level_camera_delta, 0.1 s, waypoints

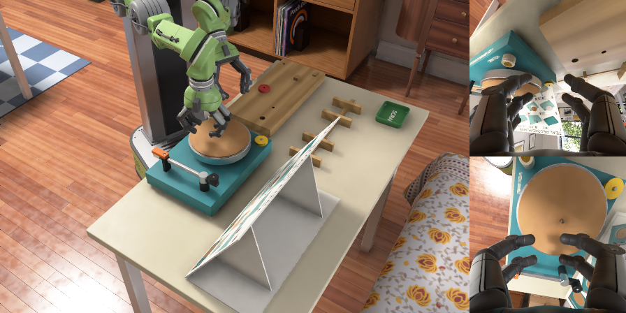R -89 807 949, 0 100 1, 95 0 -30, 34, tips 18 -25 131, 18 25 131, -18 25 131, -18 -25 131. L -12 810 1130, 30 75 -59, 90 -2 43, 50, tips 18 33 147, 18 -33 147, -18 -33 147, -18 33 147. Base. Camera 936, -1 69 72, 100 1 0

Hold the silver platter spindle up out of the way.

R521502503500499500500t500500500i500500500m500500500r500500500 L500501500498497501499t500500500i500499500m500499500r500501500 B500500500
